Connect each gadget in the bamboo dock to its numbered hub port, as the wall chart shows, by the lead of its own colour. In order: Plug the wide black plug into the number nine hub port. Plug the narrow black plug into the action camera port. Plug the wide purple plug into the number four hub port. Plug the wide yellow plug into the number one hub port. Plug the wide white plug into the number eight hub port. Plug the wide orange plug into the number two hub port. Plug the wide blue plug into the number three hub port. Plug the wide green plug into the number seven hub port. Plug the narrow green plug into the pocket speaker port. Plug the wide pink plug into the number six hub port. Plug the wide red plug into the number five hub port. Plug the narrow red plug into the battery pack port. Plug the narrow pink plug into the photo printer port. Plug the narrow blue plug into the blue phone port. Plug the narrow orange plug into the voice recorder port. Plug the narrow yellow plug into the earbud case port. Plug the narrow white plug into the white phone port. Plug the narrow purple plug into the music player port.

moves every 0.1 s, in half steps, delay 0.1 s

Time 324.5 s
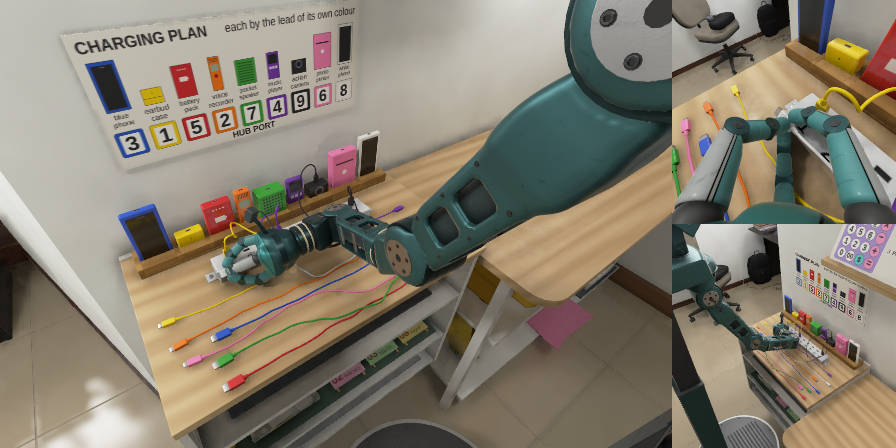C542 R451640369413549495526555580003t500500644i513508652m488507652e535588337

Ri468482474m532482474
Ri467482474m532482474
R500500500t500506496m533482473
R501498498i467482473m533482473
R503496495i467482473m533482473
R505492495t500505497i467483474m533483474
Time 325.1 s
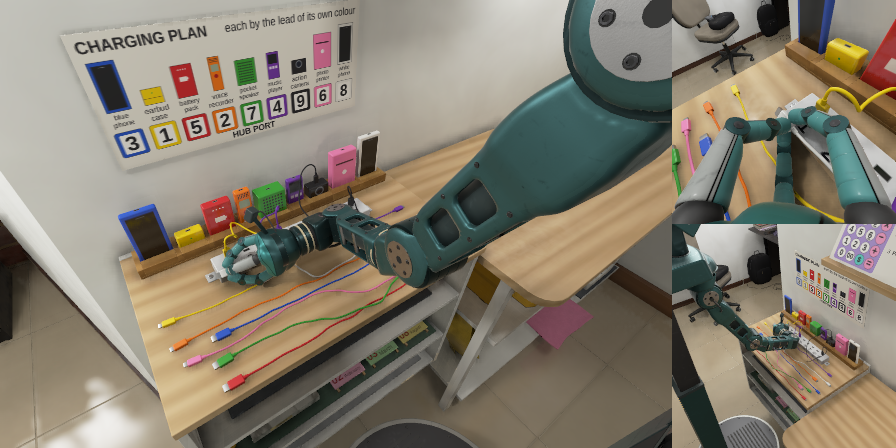C542 R451640368413549495526555580003t500500644i513507652m488507652e535589336

R504492493i467483474m533483473
R505494495i467483473m533483473
R501496498i466483473m533483473
Ri466483473m534483473
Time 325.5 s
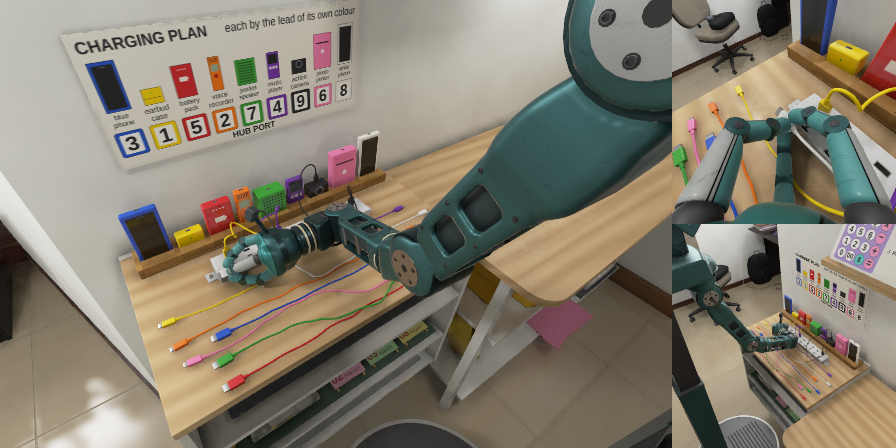C542 R452638367413549495526554580003t500500644i513507652m488507652e537590333

Ri466483473m534483473
Ri466484473m534483472
Ri466484473m534484473
Ri466484473m534484473
Rt500504498i466484474m534484473
Ri466484473m534484472
